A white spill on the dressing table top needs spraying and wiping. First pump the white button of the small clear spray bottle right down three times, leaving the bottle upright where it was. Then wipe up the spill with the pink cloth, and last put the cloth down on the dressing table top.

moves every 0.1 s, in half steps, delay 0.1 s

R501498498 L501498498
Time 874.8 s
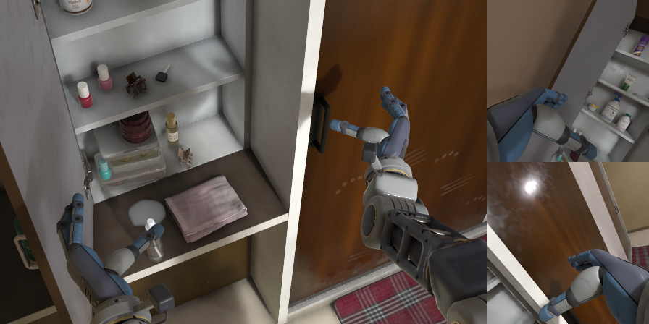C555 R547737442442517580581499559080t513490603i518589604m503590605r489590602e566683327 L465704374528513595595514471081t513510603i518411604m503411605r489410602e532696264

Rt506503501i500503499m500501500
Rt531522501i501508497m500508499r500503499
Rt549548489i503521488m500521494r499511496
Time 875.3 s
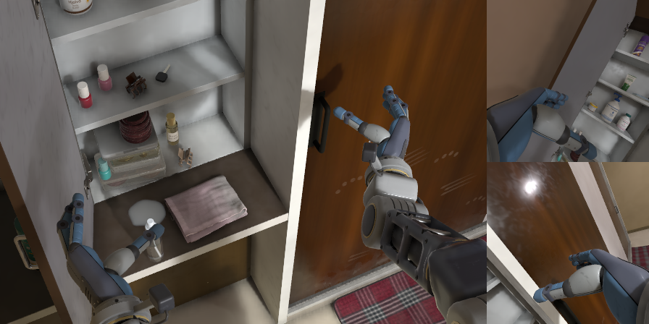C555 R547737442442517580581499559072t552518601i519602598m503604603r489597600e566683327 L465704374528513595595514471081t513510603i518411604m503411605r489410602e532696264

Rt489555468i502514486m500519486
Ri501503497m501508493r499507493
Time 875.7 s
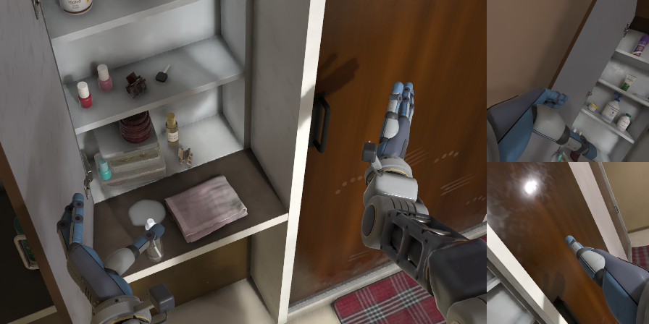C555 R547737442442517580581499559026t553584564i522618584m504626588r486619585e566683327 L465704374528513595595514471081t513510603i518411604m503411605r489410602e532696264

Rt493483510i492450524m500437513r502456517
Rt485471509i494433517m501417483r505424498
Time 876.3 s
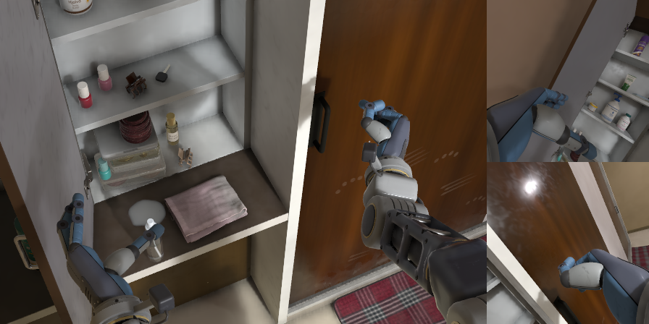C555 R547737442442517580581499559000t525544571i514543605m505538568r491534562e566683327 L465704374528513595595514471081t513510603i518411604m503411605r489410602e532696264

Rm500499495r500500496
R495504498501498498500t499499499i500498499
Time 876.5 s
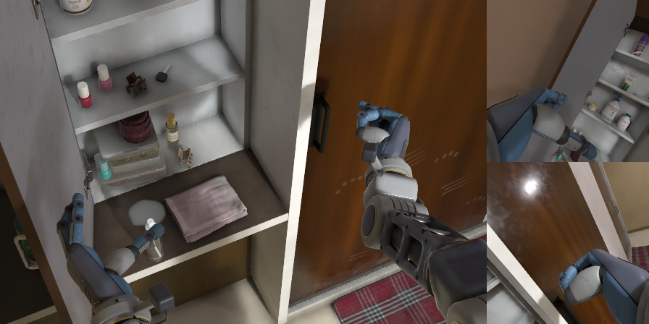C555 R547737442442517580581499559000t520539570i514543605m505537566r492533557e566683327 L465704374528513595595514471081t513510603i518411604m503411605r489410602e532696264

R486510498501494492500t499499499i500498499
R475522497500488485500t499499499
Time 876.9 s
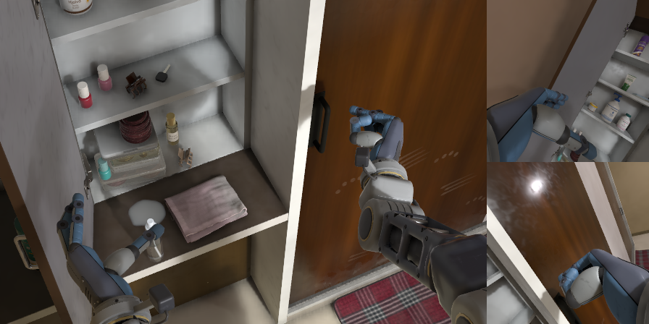C555 R542741442439522576576492564000t519537569i515539604m505536563r492534555e570683333 L465704374528513595595514471081t513510603i518411604m503411605r489410602e532696264

R450542493502476470500
R449542492502476470500
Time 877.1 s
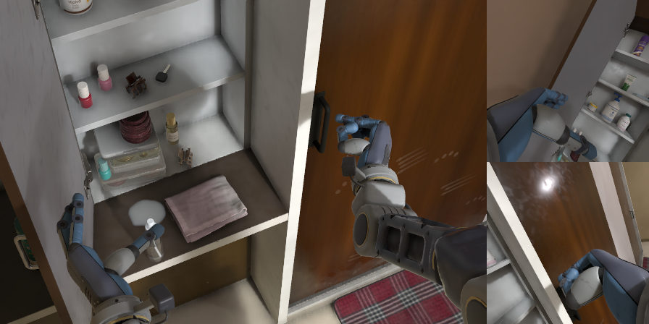C555 R537746441435528571569484570000t519537568i515540604m505536563r492534555e574683338 L465704374528513595595514471081t513510603i518411604m503411605r489410602e532696264

R449542492502476470500t499500499
R449544492502474470500
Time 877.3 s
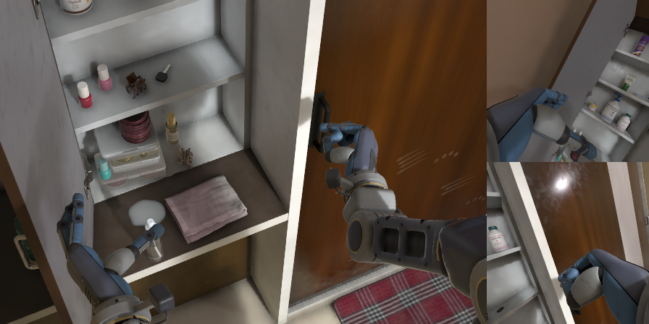C555 R531751441432535565561476576000t518537568i515540605m505536563r492534555e577685345 L465704374528513595595514471081t513510603i518411604m503411605r489410602e532696264

R449544492501474470500
R447542491501476470500
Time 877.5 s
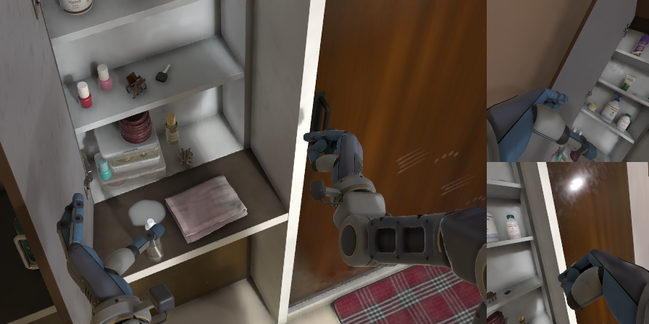C555 R525756440431542558550469581000t518537567i515541605m505536563r492534555e580687351 L465704374528513595595514471081t513510603i518411604m503411605r489410602e532696264

R445540491502476470500
R446542489502476470500
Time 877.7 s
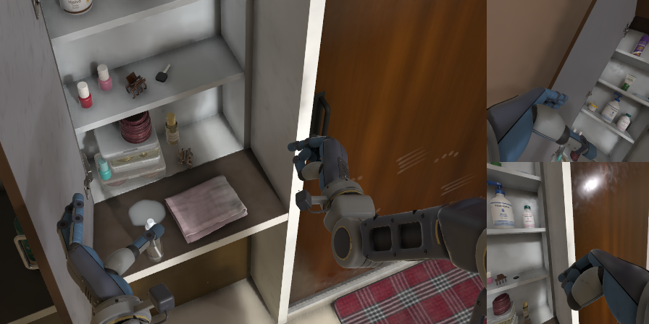C555 R519761439431550552538464585000t517537567i515541605m505536563r492534555e580688356 L465704374528513595595514471081t513510603i518411604m503411605r489410602e532696264

R446542489502476470500
R446542489502476470500
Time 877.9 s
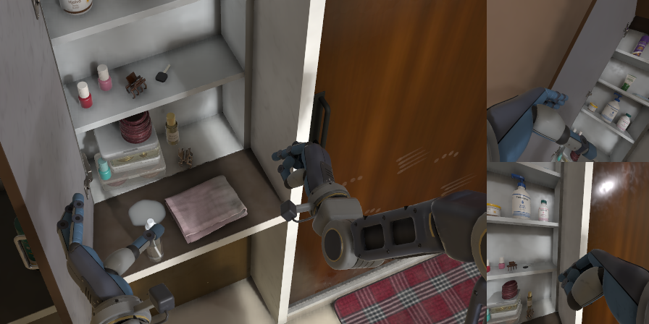C555 R513766437433557547526459588000t517537567i515541605m505536563r492534555e579690361 L465704374528513595595514471081t513510603i518411604m503411605r489410602e532696264

R444542488500476471500
R444542488500476471500
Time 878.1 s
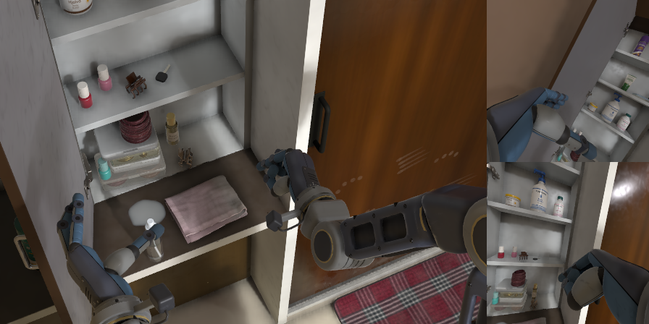C555 R507771436436565541513457589000t517537567i515541605m505536563r492534555e577692365 L465704374528513595595514471081t513510603i518411604m503411605r489410602e532696264

R444542488502476470500
R443544485502476470500e475522537
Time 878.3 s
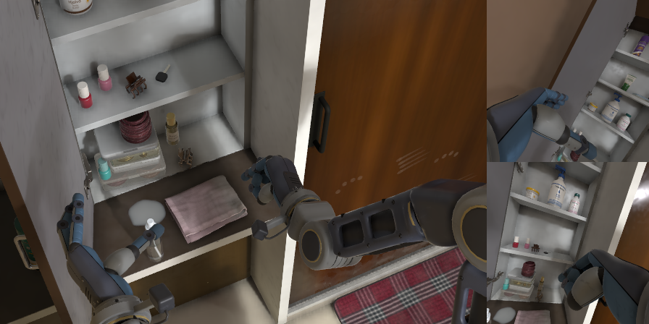C555 R501776435440571535500456590000t517537567i515541605m505536563r492534555e575694369 L465704374528513595595514471081t513510603i518411604m503411605r489410602e532696264

R442544487502476470500
R441544489502476470500
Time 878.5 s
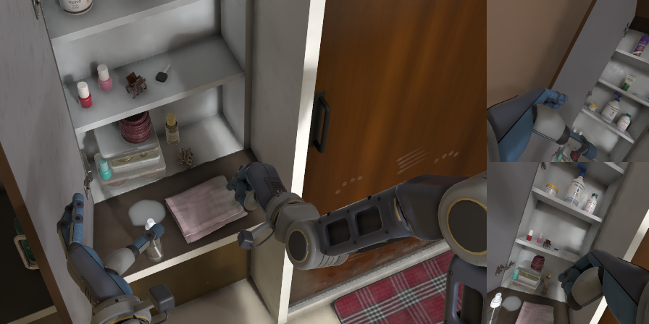C555 R495782433445578531487456589000t517537567i515541605m505536563r492534555e571697373 L465704374528513595595514471081t513510603i518411604m503411605r489410602e532696264

R441544489501476470500
R442544492501476470500
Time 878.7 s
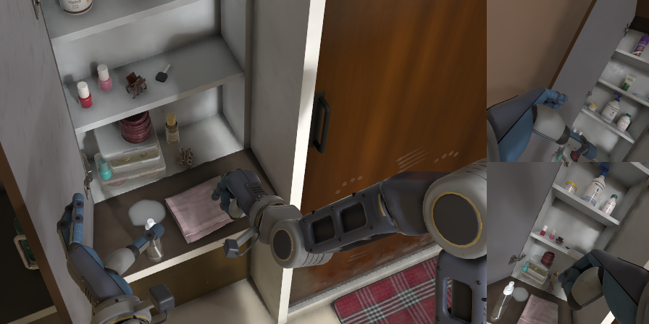C555 R489787432452583527474457587000t517537567i515541605m505536563r492534555e566699376 L465704374528513595595514471081t513510603i518411604m503411605r489410602e532696264

R441544495502476470500
R442546498502476472500
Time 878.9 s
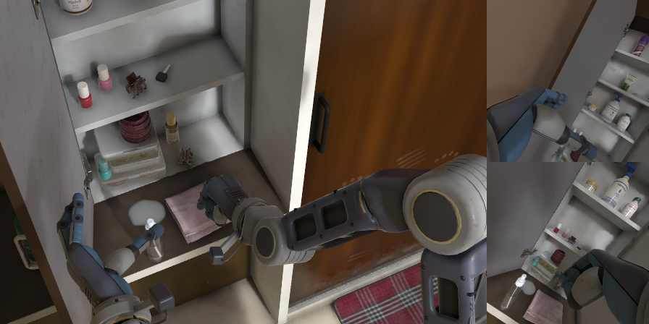C555 R483792432459588523461461583000t517537567i515541605m505536563r492534555e561702378 L465704374528513595595514471081t513510603i518411604m503411605r489410602e532696264

R443546501502476472500
R447544507502478472500
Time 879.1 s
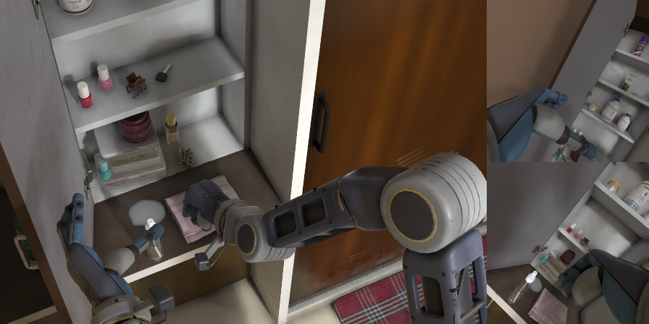C555 R476798432467592520450465579000t517537567i515541605m505536563r492534555e554705380 L465704374528513595595514471081t513510603i518411604m503411605r489410602e532696264

R450540513501480474500
R462530516501484478500
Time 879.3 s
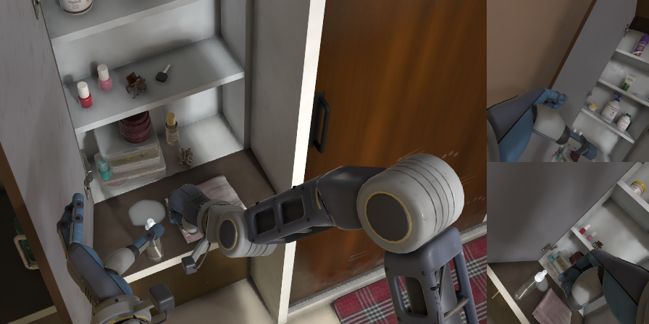C555 R471803433475595518440471575000t517537567i515541605m505536563r492534555e547708381 L465704374528513595595514471081t513510603i518411604m503411605r489410602e532696264

R476520513502488486500
R488508508
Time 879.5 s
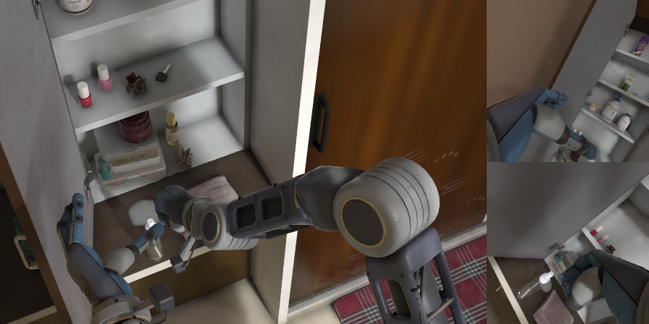C555 R467806435482597517434475571000t517537567i515541605m505536563r492534555e543710381 L465704374528513595595514471081t513510603i518411604m503411605r489410602e532696264

R497502503501498498500
R501498498
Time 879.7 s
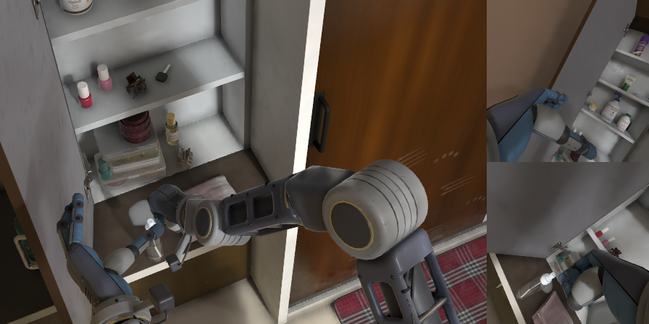C555 R466807435483597517432476570000t517537567i515541605m505536563r492534555e542710381 L465704374528513595595514471081t513510603i518411604m503411605r489410602e532696264

hold
hold
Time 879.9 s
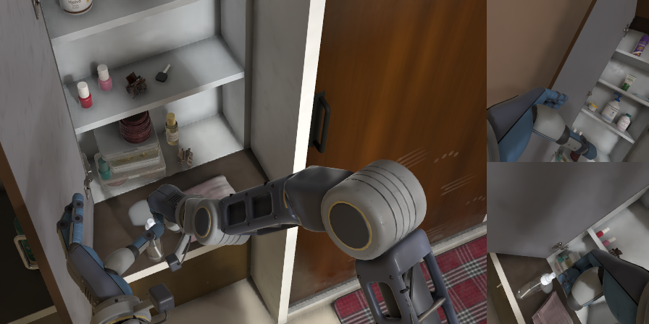C555 R466807435483597517432476569000t517537567i515541605m505536563r492534555e542710381 L465704374528513595595514471081t513510603i518411604m503411605r489410602e532696264

hold
hold
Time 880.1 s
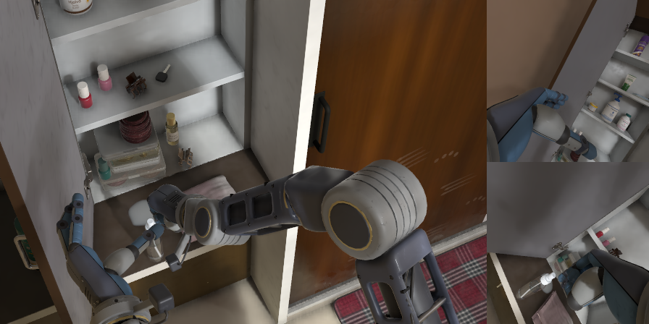C555 R466807435483597517432476569000t517537567i515541605m505536563r492534555e542710381 L465704374528513595595514471081t513510603i518411604m503411605r489410602e532696264

hold
R503496499
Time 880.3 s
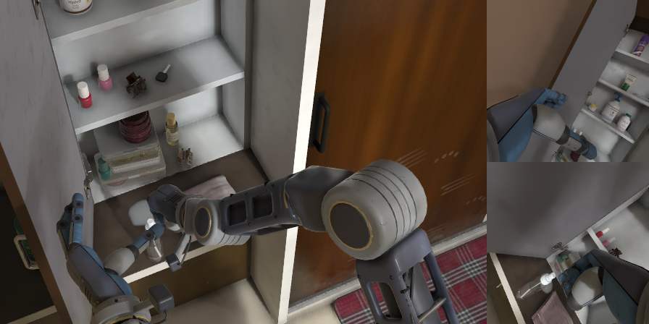C555 R466807435483597517432476569000t517537567i515541605m505536563r492534555e542710381 L465704374528513595595514471081t513510603i518411604m503411605r489410602e532696264

hold
hold
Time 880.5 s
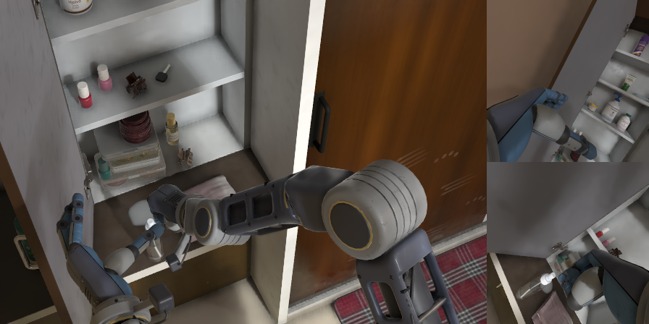C555 R467807435483597517432476569000t517537567i515541605m505536563r492534555e543710381 L465704374528513595595514471081t513510603i518411604m503411605r489410602e532696264

hold
R497500503
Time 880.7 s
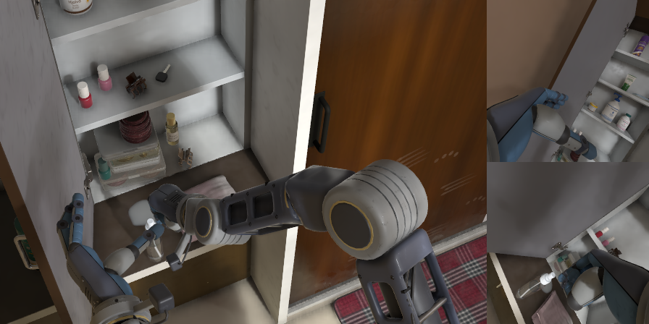C555 R467807435483597517432476569000t517537567i515541605m505536563r492534555e543710381 L465704374528513595595514471081t513510603i518411604m503411605r489410602e532696264

R492502507
R487506514
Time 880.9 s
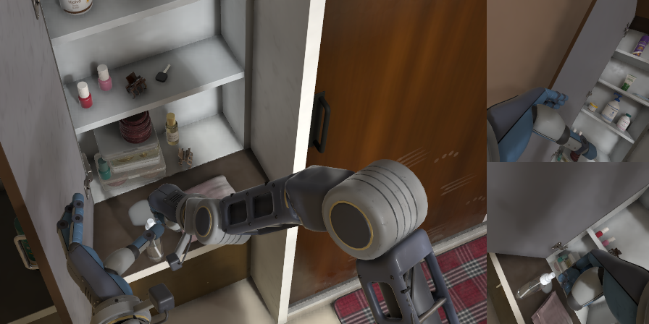C555 R466807436483597517432476569000t517537567i515541605m505536563r492534555e542711382 L465704374528513595595514471081t513510603i518411604m503411605r489410602e532696264

R484510517
R484514515
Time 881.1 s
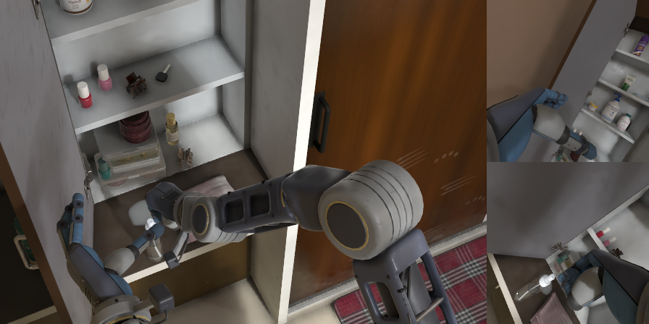C555 R464808438483597517432476569000t517537567i515541605m505536563r492534555e540713383 L465704374528513595595514471081t513510603i518411604m503411605r489410602e532696264

R488518512
R493514506
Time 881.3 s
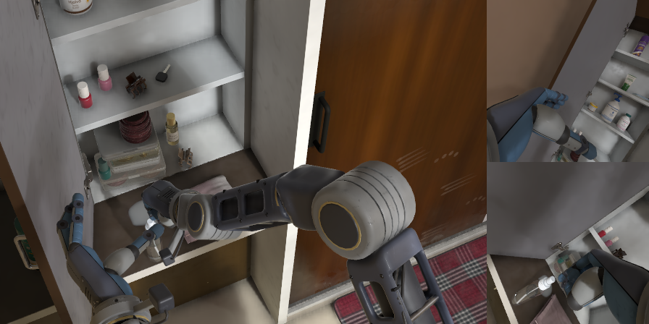C555 R463810440483597517432476569000t517537567i515541605m505536563r492534555e539715384 L465704374528513595595514471081t513510603i518411604m503411605r489410602e532696264

R499512502
R501512498
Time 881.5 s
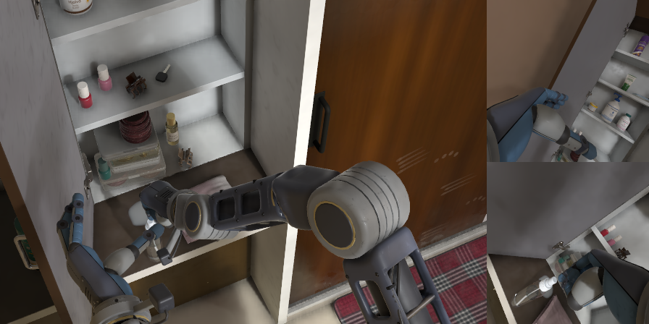C555 R462812440483597517432476569000t517537567i515541605m505536563r492534555e538716385 L465704374528513595595514471081t513510603i518411604m503411605r489410602e532696264

R501516498
R502520496
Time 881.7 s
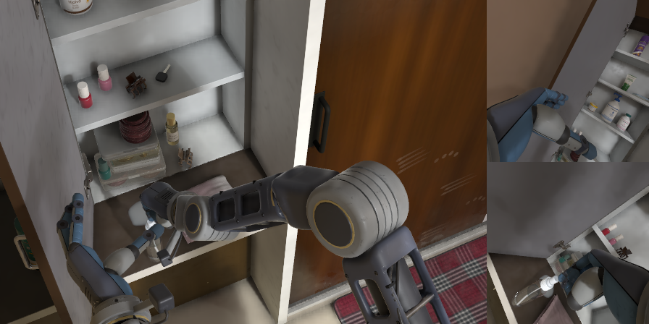C555 R462814440483597517432476569000t517537567i515541605m505536563r492534555e538717386 L465704374528513595595514471081t513510603i518411604m503411605r489410602e532696264

R503524497i500499500
R504528495i500499500
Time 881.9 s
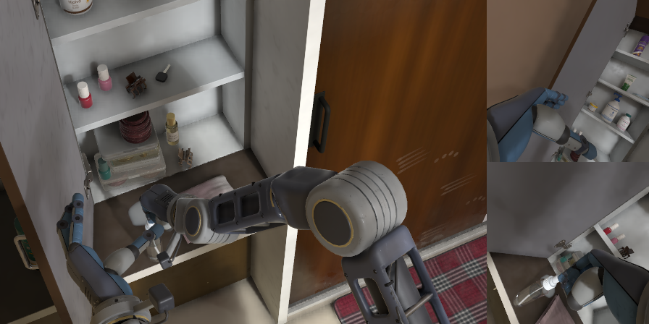C555 R462815440483597518432475569000t517537567i515540605m505536563r492534555e538718387 L465704374528513595595514471081t513510603i518411604m503411605r489410602e532696264

R504524495
Ri500501500
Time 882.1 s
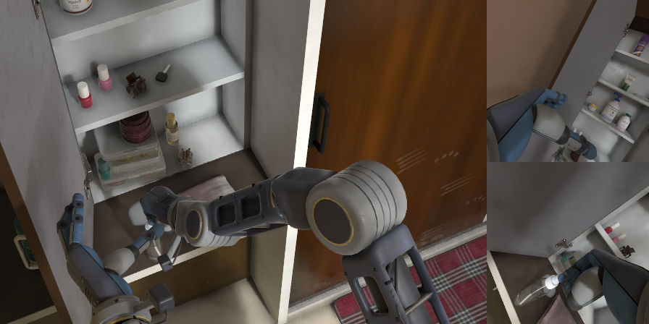C555 R462816440482597518433474569000t517537567i515539604m505536563r492534555e538719388 L465704374528513595595514471081t513510603i518411604m503411605r489410602e532696264

hold
hold
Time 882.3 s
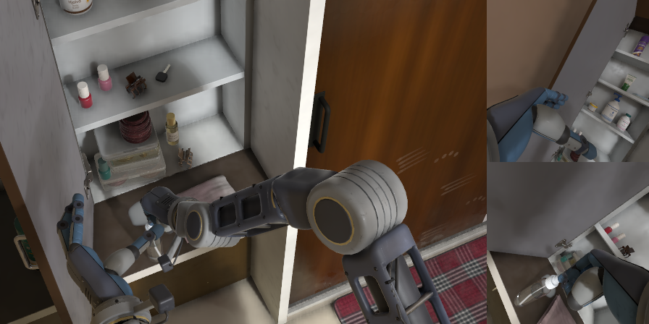C555 R462816440482597518433474569000t517537567i515539604m505536563r492534555e538719388 L465704374528513595595514471081t513510603i518411604m503411605r489410602e532696264

Ri499502501
R504520495
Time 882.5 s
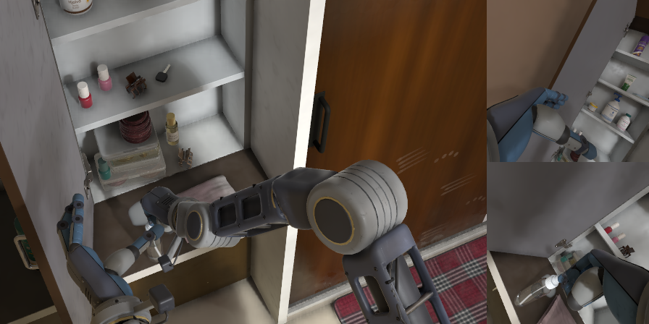C555 R462816440482597518433474569000t517537568i515539604m505536563r492534555e539719388 L465704374528513595595514471081t513510603i518411604m503411605r489410602e532696264

R503508497
R503494499i499502501
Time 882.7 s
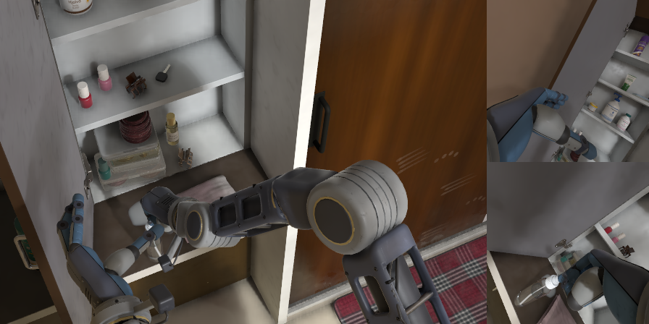C555 R462816440482597518433474569000t517537568i514540604m505536563r492534555e538719387 L465704374528513595595514471081t513510603i518411604m503411605r489410602e532696264

R500482500
R501480498
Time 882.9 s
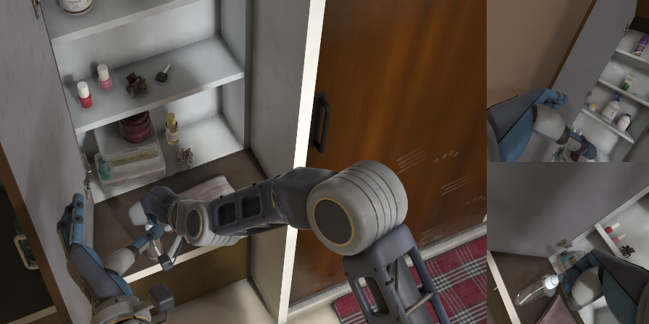C555 R462814440482597517432475569000t517537568i514540605m505536563r492534555e538717386 L465704374528513595595514471081t513510603i518411604m503411605r489410602e532696264

R500484500i500499500
hold
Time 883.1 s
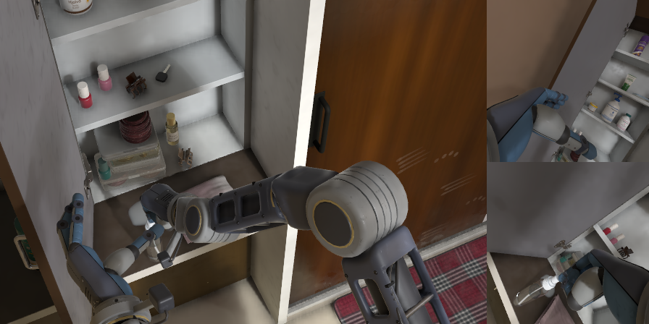C555 R462813440483597517432476570000t517537568i514542605m505536563r492534555e538716385 L465704374528513595595514471081t513510603i518411604m503411605r489410602e532696264

hold
hold
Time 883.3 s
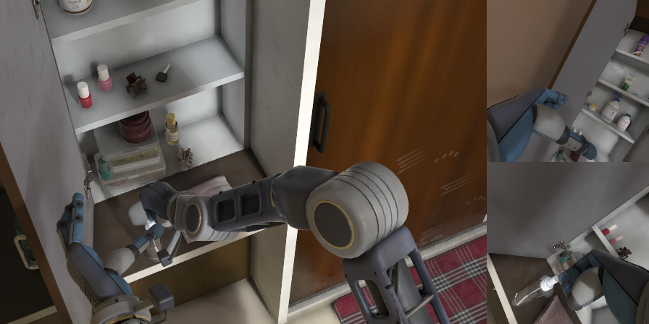C555 R462813440483597517432476570000t517537568i514540605m505536563r492534555e538716385 L465704374528513595595514471081t513510603i518411604m503411605r489410602e532696264

R501506498
R502516496e502512514
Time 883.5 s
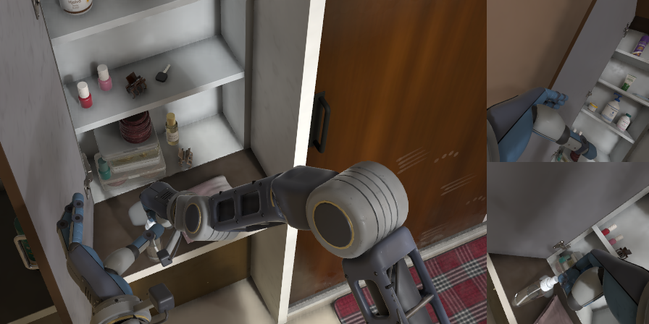C555 R462813440483597517432476569000t517537568i515539604m505536563r492534555e538716385 L465704374528513595595514471081t513510603i518411604m503411605r489410602e532696264

R502524496e503518519
R503524497e502518516
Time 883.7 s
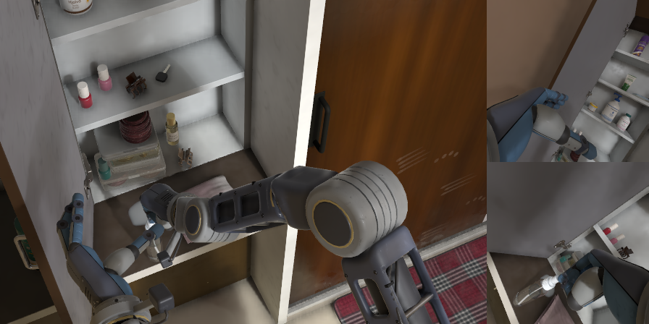C555 R462815440483597517432476569000t517537568i515539604m505536563r492534555e538718387 L465704374528513595595514471081t513510603i518411604m503411605r489410602e532696264

R504526495e501518513
R504522495i500502501
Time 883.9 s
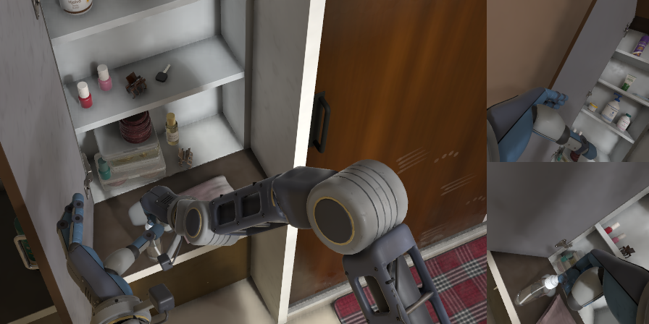C555 R462816440482597518432475569000t517537568i515539604m505536563r492534555e539719388 L465704374528513595595514471081t513510603i518411604m503411605r489410602e532696264

R504524495
hold
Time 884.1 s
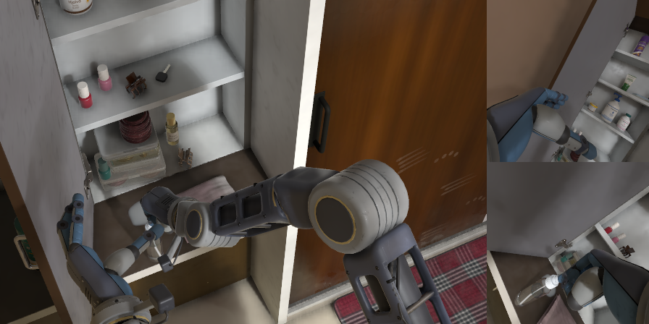C555 R462816440482597518433474569000t517537568i515539604m505536563r492534555e539719388 L465704374528513595595514471081t513510603i518411604m503411605r489410602e532696264

hold
R503508497i499502501
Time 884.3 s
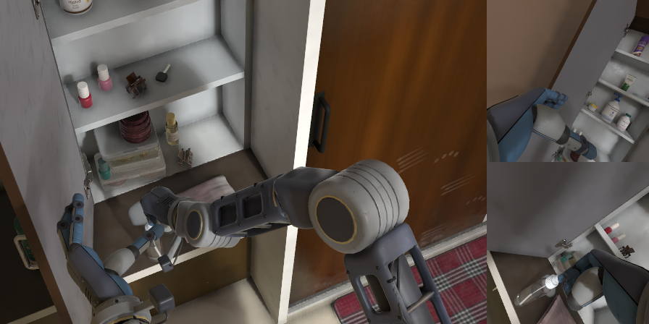C555 R462816440482597518433474569000t517537568i515539604m505536563r492534555e539719388 L465704374528513595595514471081t513510603i518411604m503411605r489410602e532696264

R503494499
R500484500
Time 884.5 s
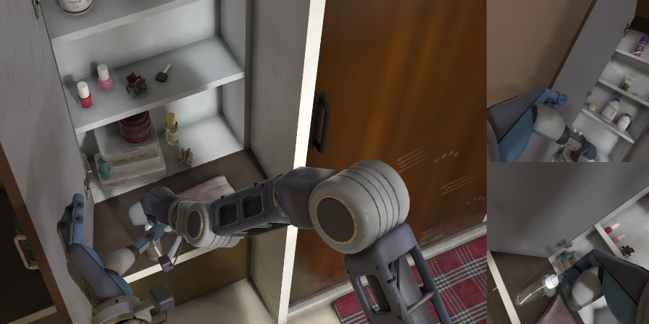C555 R462815440482597518432475569000t517537568i514540605m505536563r492534555e539718387 L465704374528513595595514471081t513510603i518411604m503411605r489410602e532696264

R500482500
R498482499
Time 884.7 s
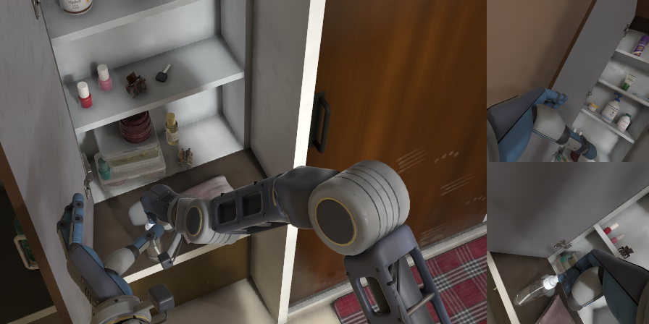C555 R462814440483597517432476569000t517537568i514540605m505536563r492534555e539717386 L465704374528513595595514471081t513510603i518411604m503411605r489410602e532697264

Ri500501500
hold
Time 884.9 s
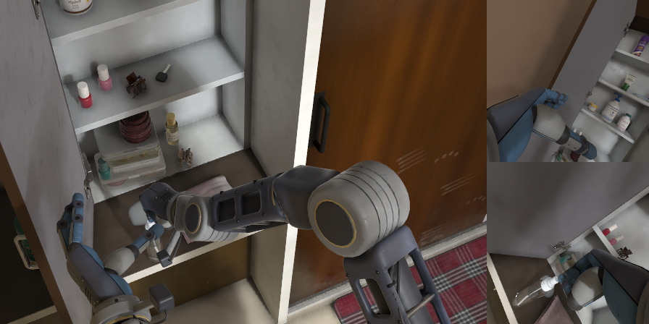C555 R462812440483597517432476569000t517537568i514540605m505536563r492534555e539716385 L465704374528513595595514471081t513510603i518411604m503411605r489410602e532696264

Ri500501500
R501500498
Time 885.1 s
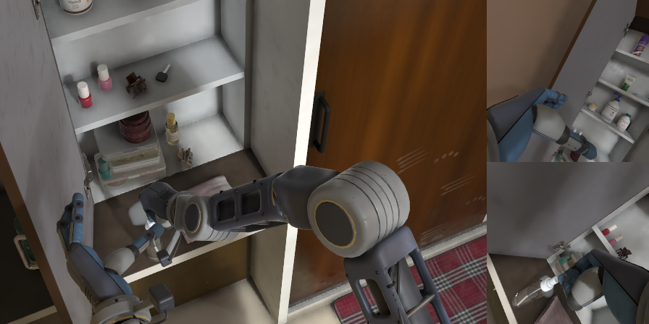C555 R462812440483597517432476569000t517537568i515538604m505536563r492534555e539716385 L465704374528513595595514471081t513510603i518411604m503411605r489410602e532696264

R503508499i500501501
R503516499
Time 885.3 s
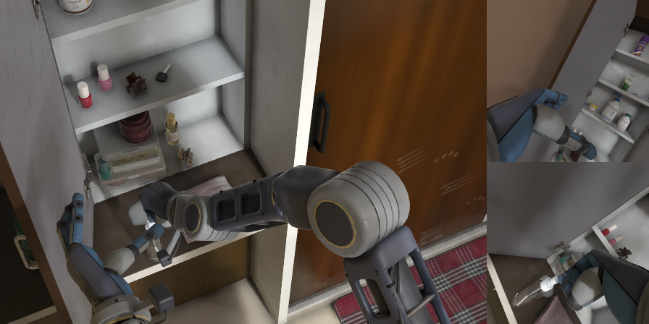C555 R462813440483597517432476569000t517537568i515538604m505536563r492534555e539717386 L465704374528513595595514471081t513510603i518411604m503411605r489410602e532696264

R503522497
R502524496
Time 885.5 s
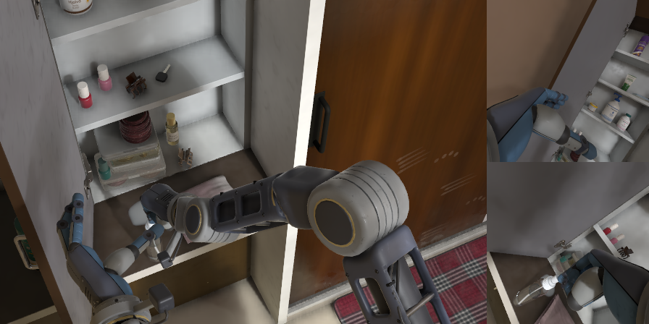C555 R462814440483597517432475569000t517537568i515538604m505536563r492534555e539718387 L465704374528513595595514471081t513510603i518411604m503411605r489410602e532696264

R502526495i499502501
R502524495
